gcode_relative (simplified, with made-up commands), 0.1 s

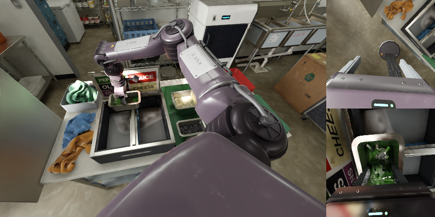R 589 -254 207, -1 0 -100, -80 60 1, 62. L 366 252 535, 0 0 -100, 0 -100 0, 110. Base. Head -47 52. Camera 109 -56 730, 42 -45 -79, -73 -68 0

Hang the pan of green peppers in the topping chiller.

T1 G91 G1 X18.1 Y13.1 Z-5.5 A0.0 B0.0 C0.0 S75.6
T2 G91 G1 X-0.2 Y0.3 Z0.0
